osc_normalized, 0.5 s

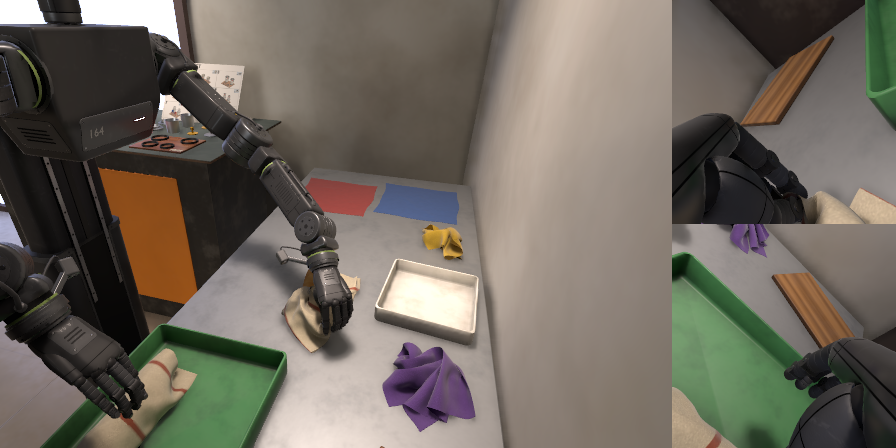R 381 -392 942, -5 0 -100, 100 1 -5, 81, tips 13 -11 103, 17 89 104, 4 90 105, -11 90 102, -24 88 86. L 612 -112 853, 14 -21 -97, -53 81 -25, 0, tips 13 -33 104, 19 -41 105, 2 -37 105, -11 -38 102, -24 -40 92. Base. Camera 755 -643 1383, -22 85 -48, 97 26 3

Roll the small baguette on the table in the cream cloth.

[0.000, 0.000, 0.000, 0.000, 0.000, 0.000, -1.00, 0.000, 0.000, 0.000, 0.000, 0.000, 0.000, 0.000, 0.000, 0.000, 0.000, 0.000, 0.000, 0.000, 0.000, 0.000, 0.026, 0.089, -0.102, -0.072, -0.055, 0.118, 1.00, 0.000, 0.000, 0.000, 0.000, 0.000, 0.000, 0.000, 0.000, 0.000, 0.000, 0.000, 0.000, 0.000, 0.000, 0.000, 0.000, 0.000, 0.000]
